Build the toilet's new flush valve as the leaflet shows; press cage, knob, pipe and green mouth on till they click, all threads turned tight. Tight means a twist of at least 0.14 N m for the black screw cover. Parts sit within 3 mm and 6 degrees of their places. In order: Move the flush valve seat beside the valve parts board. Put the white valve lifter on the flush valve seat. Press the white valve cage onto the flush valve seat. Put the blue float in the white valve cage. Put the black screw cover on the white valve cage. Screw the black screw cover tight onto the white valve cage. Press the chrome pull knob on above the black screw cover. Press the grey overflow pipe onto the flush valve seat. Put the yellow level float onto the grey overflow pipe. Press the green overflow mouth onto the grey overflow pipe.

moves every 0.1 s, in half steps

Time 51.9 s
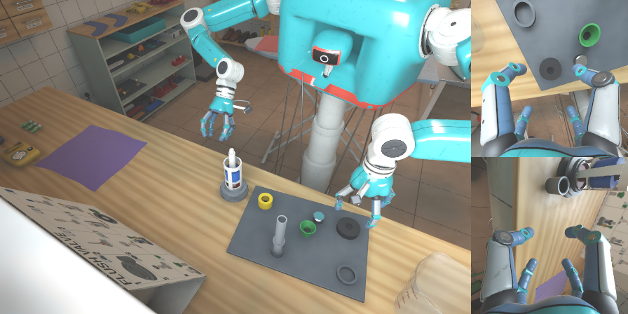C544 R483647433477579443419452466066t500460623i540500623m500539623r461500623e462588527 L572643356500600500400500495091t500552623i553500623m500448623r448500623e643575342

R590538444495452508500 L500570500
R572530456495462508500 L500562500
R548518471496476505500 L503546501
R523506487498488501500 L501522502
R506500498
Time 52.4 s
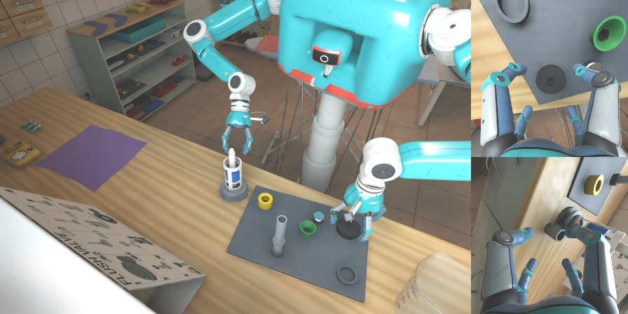C544 R497653423489577437432447448066t500460623i540500623m500539623r461500623e465596516 L573655356500600500400500495091t500552623i553500623m500448623r448500623e642583343

hold
hold
R498500494500502500500 L501516502t500493500i495500500m500506500r506500500
R497502485499502498500e502500484 L499536503
R496506476499502498500e503500479 L499540503i495500500
R497508473 L498532501t500499500i495500500m500505500r505500500
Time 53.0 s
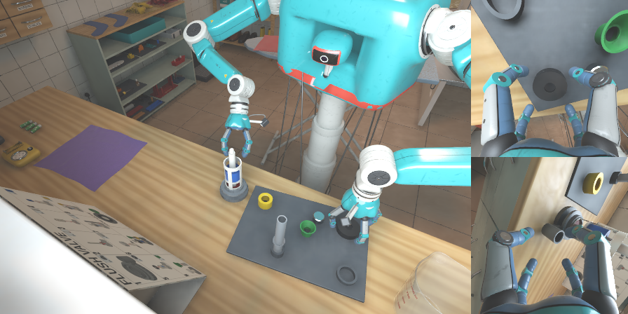C544 R496654420489577437431448449066t500460623i540500623m500539623r461500623e466596513 L572662356500600500400500495080t500546623i548500623m500453623r453500623e641587344

R498512475 L500518500t500499500i495500500m500505500r505500500
R497514478 Lt500496500i495500500m500505500r505500500
R498514482 Lt500495500i495500500m500505500r505500500
R498516487 Lt500495500i495500500m500505500r505500500
R500518488 L501498502t500495500i495500500m500505500r505500500
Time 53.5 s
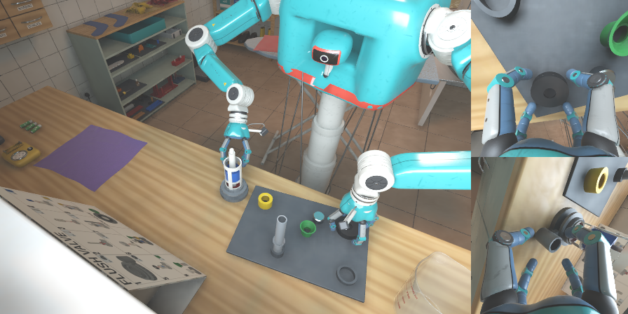C544 R496659414489577437431448449066t500460623i540500623m500539623r461500623e468598509 L572664356500600500400500495069t500541623i542500623m500459623r459500623e641589344

R499516491 Lt500496500i495500500m500505500r505500500
R499508496 L501500502t500496500i495500500m500505500r505500500
R502502499 Lt500496500i495500500m500505500r505500500
L501500502t500496500i495500500m500505500r505500500
Lt500496500i495500500m500505500r505500500
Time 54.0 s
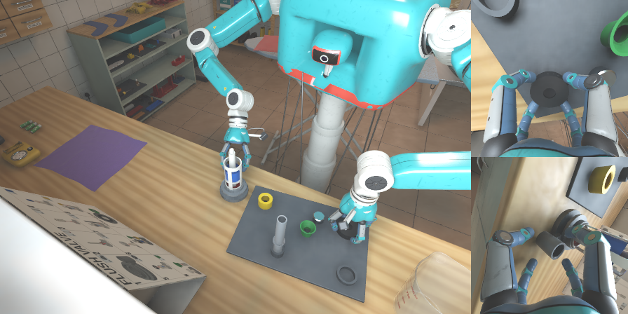C544 R495662413489577437431448449066t500460623i540500623m500539623r461500623e469600508 L572665356500600500400500495057t500536623i536500623m500465623r465500623e641589344

Lt500500501i498500500m500502500r501500500
Lt500495499i491500498m500509498r509500498
Lt500489497i483500495m500517495r517500495
Lt500486496i479500493m500521493r521500493
Lt500487496
R501496502
Rt500504500i496500500m500496500r504500500 L500496500
R500498500t500512500i488500500m500488500r512500500 L501474502
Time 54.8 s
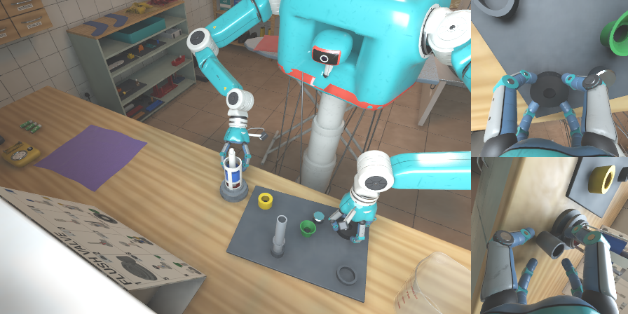C544 R495662413489577437431448449062t500462623i538500623m500538623r462500623e469600508 L572664357500600500400500495053t500533623i534500623m500467623r467500623e641589344

R501500497m500488500r512500500 L501444502
R501502497t500501500i498500500m500497499r503500499 L497418502
R501502497t500506498i491500497m500490497r510500497 L492404505
R501502497t500501500i499500500m500498500r502500500 L483402511
Rt500507499i491500498m500491498r509500498 L474404515500494500500
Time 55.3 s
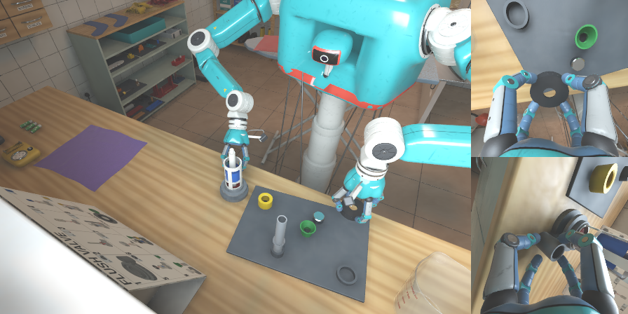C544 R495663412489577437431448449041t500472622i527500622m500527622r474500622e469600507 L570644357500600500400500495053t500533623i534500623m500467623r467500623e640579342

R502500499t500509497i486500495m500486495r513500495 L461414521500472500500
R503502498t500512496i482500493m500482493r517500493 L446426528500446500500
R502502499 L435444533502428499500e425496494
R502502499t500502500i490500497m500490497r503500500 L426456536501418502500
Rt500501500i492500498m500493498r501500500 L416470540500414500500
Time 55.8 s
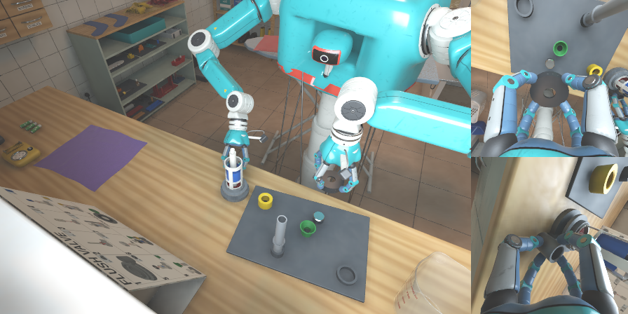C544 R495663411489576437431448449032t500478621i525500621m500524622r482500620e470601506 L552625366500600500420500440053t500533623i534500623m500467623r467500623e623576341

Rt500499500i494500498m500494498r500500501 L407480544500414500500
R500504500t500499500i495500498m500495498r499500500 L404484546501414502500
Rt500498501i497500499m500496499r497500501 L404486546501412502500
R500502500i496500499r498500501 L405486548500412500500e398494538
Rt500502500i492500498m500492498r503500499 L403484549498412501500e403478542
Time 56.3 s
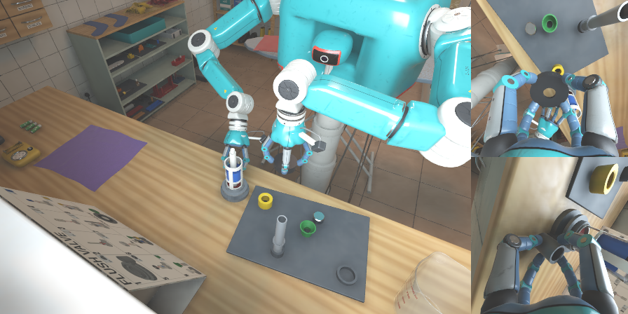C544 R495663411489577437431448449035t500476622i525500621m500524622r480500621e470601506 L526622379501600500490500400053t500533623i534500623m500467623r467500623e594578348

Rt500503498m500492497 L402484547499412503500e406478549
Rt500503499i494500498m500493498 L404484546499414503500
Rt500501499i495500498m500495498r501500499 L405486548501414502500
Rr501500500 L408486546501418502500
L426486536499434503500
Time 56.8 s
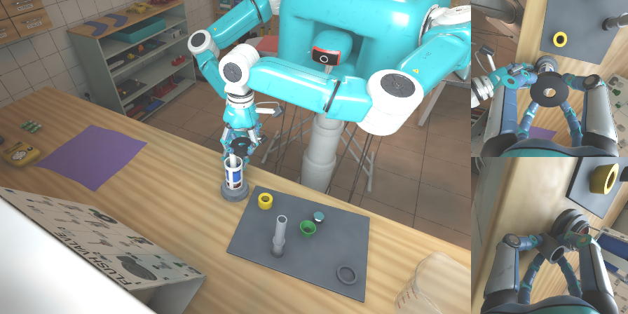C544 R495663411489577437431448449034t500476621i524500621m500523622r481500620e470601506 L502619391501600500559500419053t500533623i534500623m500467623r467500623e569573366

Rt500504499i492500498m500492497r504500499 L448488527499452503500
Rt500506498i489500496m500489496r507500497 L475494514501474502500
L493496504
Rr505500497 L500496500498500501500
Rt500503499i491500497m500491497r504499499
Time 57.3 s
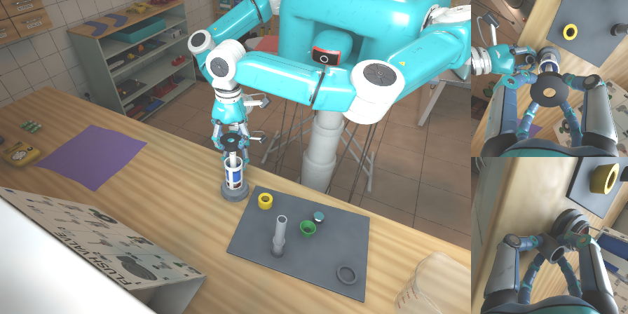C544 R495663411489577437431448449032t500477621i524500621m500523621r481500620e470601506 L495618394500600500575500434053t500533623i534500623m500467623r467500623e564571372

Rt500502499i493500497m500493497r502499499 L504500502
Ri493500498 L507508503
Ri494499498r502499499 L507516503
Rt500503499i492499497r503499499 L504516502
Rt500504499i491499497m500491497r505499499 L503514501
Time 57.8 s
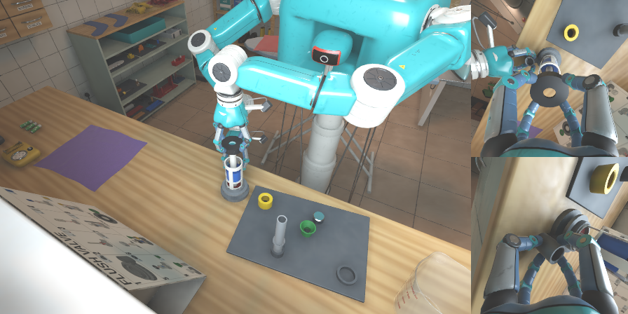C544 R495663411489577437431448449033t500477621i524500621m500523621r481500620e470601506 L495621394500600500575500434053t500533623i534500623m500467623r467500623e564573372

Rt500505499i490499496m500490496r506499498 L503516501
Ri490499496r505499498 L501516502
Rt500504499i491499497r504499498 L501514502
Rt500502499i493499498m500492497r502499499 L501512502
Rt500501500i494499498m500494498r500499500 L501514502
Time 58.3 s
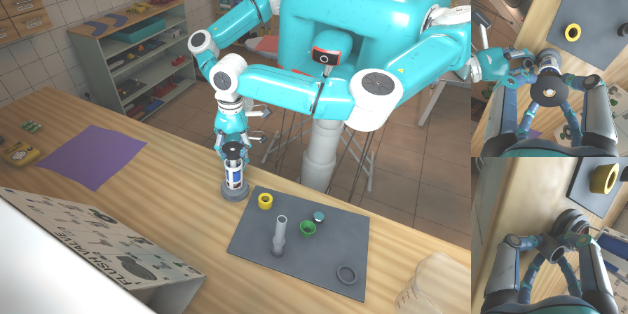C544 R495663411489577437431448449033t500477621i524500621m500523621r481500620e470601506 L496626394500600500575500434053t500533623i534500623m500467623r467500623e565576372

Rt500501500i495499499m500495499r499499500 L501514502
Rt500501500i496499499m501496499r499499500 L501514502
Rt500501500i496499499r500499500 L500512500
Ri496499499r500499501 L500506500
Ri497499499r500499501
